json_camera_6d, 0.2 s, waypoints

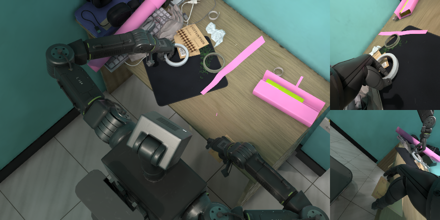R 192 162 1669, 4 40 92, -67 -67 32, 73, tips 13 -4 105, 20 82 106, 5 82 106, -8 34 56, -17 33 50. L 7 -208 1793, 4 39 92, -91 40 -13, 2, tips 13 -29 104, 13 -48 105, 6 -38 53, -8 -34 48, -18 -34 43. Camera 2359, -4 -40 -92
{"right": {"position": [0.192, 0.162, 1.669], "rotation": [-0.742, 0.626, -0.242, -0.670, -0.671, 0.317], "gripper": 0.073, "thumb": [0.013, -0.004, 0.105], "index": [0.020, 0.082, 0.106], "middle": [0.005, 0.082, 0.106], "ring": [-0.008, 0.034, 0.056], "little": [-0.017, 0.033, 0.050]}, "left": {"position": [0.007, -0.208, 1.793], "rotation": [0.423, 0.826, -0.373, -0.905, 0.404, -0.132], "gripper": 0.002, "thumb": [0.013, -0.029, 0.104], "index": [0.013, -0.048, 0.105], "middle": [0.006, -0.038, 0.053], "ring": [-0.008, -0.034, 0.048], "little": [-0.018, -0.034, 0.043]}}

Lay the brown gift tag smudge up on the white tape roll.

{"right": {"position": [0.193, 0.166, 1.677], "rotation": [-0.742, 0.626, -0.240, -0.669, -0.672, 0.317], "gripper": 0.072, "thumb": [0.013, -0.003, 0.105], "index": [0.020, 0.082, 0.106], "middle": [0.005, 0.082, 0.106], "ring": [-0.008, 0.034, 0.056], "little": [-0.017, 0.033, 0.050]}, "left": {"position": [0.007, -0.213, 1.782], "rotation": [0.422, 0.826, -0.374, -0.906, 0.403, -0.132], "gripper": 0.000, "thumb": [0.014, -0.041, 0.100], "index": [0.015, -0.036, 0.101], "middle": [0.006, -0.038, 0.053], "ring": [-0.008, -0.035, 0.047], "little": [-0.018, -0.034, 0.043]}}
